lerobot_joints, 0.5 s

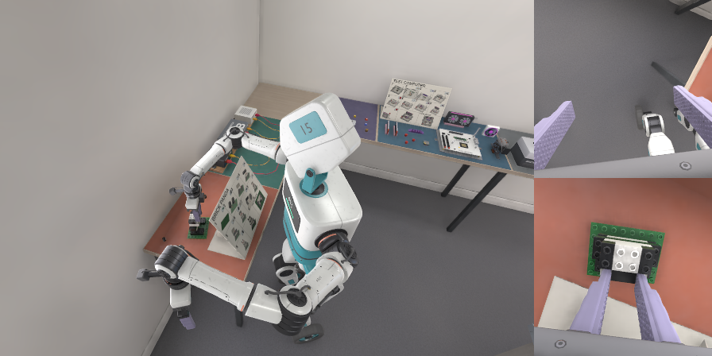R joints 90 43 -98 88 -90 82 57, 515 -239 910, 0 0 -100, -21 -98 0, 31. L joints 124 35 -111 71 -64 99 -147, 532 256 1148, 0 0 -100, 0 -100 0, 128. Torso joints 386. Base. Camera 400 601 2029, -17 -67 -73, -98 21 4
{"right_j1.pos": 90.1, "right_j2.pos": 42.6, "right_j3.pos": -97.8, "right_j4.pos": 87.9, "right_j5.pos": -89.5, "right_j6.pos": 82.3, "right_j7.pos": 57.3, "right_grip.pos": 24, "left_j1.pos": 123.8, "left_j2.pos": 34.6, "left_j3.pos": -110.8, "left_j4.pos": 70.7, "left_j5.pos": -64.0, "left_j6.pos": 98.8, "left_j7.pos": -146.9, "left_grip.pos": 100, "t1.pos": 386.1, "forward.pos": 0.0, "left.pos": 0.0, "turn_left.pos": 0.0}

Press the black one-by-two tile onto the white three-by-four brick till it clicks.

{"right_j1.pos": 89.5, "right_j2.pos": 42.6, "right_j3.pos": -98.0, "right_j4.pos": 87.7, "right_j5.pos": -90.0, "right_j6.pos": 81.6, "right_j7.pos": 57.3, "right_grip.pos": 22, "left_j1.pos": 123.8, "left_j2.pos": 34.5, "left_j3.pos": -110.8, "left_j4.pos": 70.6, "left_j5.pos": -64.0, "left_j6.pos": 98.8, "left_j7.pos": -146.9, "left_grip.pos": 100, "t1.pos": 386.1, "forward.pos": -0.1, "left.pos": 0.0, "turn_left.pos": 0.0}
